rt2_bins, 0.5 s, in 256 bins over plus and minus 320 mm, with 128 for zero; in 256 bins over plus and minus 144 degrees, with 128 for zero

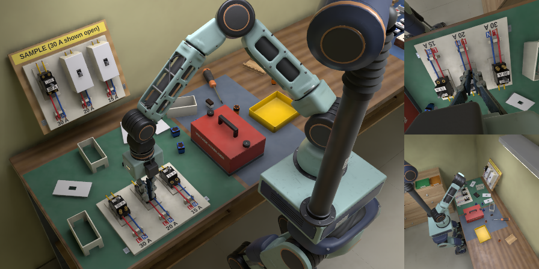R 317 396 869, 0 0 -100, 0 100 0, 7. Base. Camera -398 763 1920, 55 -44 -71, -62 -79 1

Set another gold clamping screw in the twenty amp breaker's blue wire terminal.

0 128 128 128 128 128 128 213 128 128 128
